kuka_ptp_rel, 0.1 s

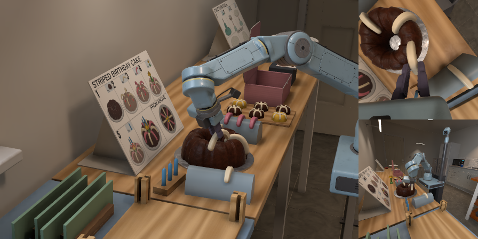R joints -37 57 19 52 -67 127 -54, 503 390 131, -23 -43 -87, -88 47 0, 17. Torso joints 519. Base. Camera 124 1935 753, 29 -89 -35, -95 -32 4

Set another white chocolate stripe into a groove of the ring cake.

PTP_REL {A1 -1.20, A2 0.39, A3 -1.67, A4 -0.55, A5 -3.19, A6 1.38, A7 -6.54}
GRIP(13.8)
